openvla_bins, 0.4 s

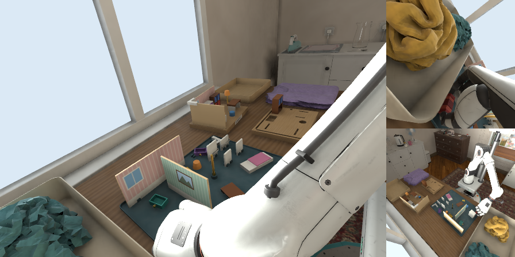R 13 281 422, 31 65 69, -86 -12 50, 33, tips 22 28 176, 22 104 178, 9 61 92, -14 58 82, -30 58 74. Base. Camera 486, -14 -87 -47

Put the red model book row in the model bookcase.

134 83 115 131 146 138 35 128 128 128 128 128 128 128 130 127 128 129 128 128 128 127 128 128 128
